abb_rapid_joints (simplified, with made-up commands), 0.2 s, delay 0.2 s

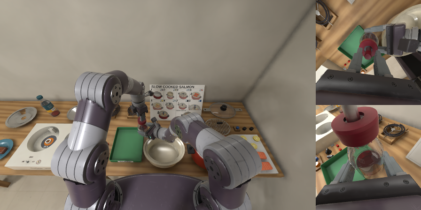R joints -22 23 82 58 139 48 14, 463 94 151, 49 73 -49, 82 -57 -3, 69. L joints -13 24 21 91 0 44 138, 467 99 278, 0 0 -100, -82 -57 0, 31. Torso joints 877. Base. Head 0 49. Camera 22 0 891, 66 0 -75, 0 -100 0
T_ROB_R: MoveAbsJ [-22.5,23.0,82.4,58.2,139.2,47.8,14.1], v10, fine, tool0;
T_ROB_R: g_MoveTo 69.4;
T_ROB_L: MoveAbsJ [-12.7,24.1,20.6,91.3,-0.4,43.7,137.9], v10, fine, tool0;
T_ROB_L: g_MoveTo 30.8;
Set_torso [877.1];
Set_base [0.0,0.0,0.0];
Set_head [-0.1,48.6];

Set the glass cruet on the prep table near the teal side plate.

T_ROB_R: MoveAbsJ [-22.5,22.8,82.5,58.3,139.3,48.0,14.0], v10, fine, tool0;
T_ROB_R: g_MoveTo 58.6;
T_ROB_L: MoveAbsJ [-12.9,22.4,19.9,91.7,-1.2,45.5,139.1], v80, fine, tool0;
Set_base [0.0,-0.2,0.0];
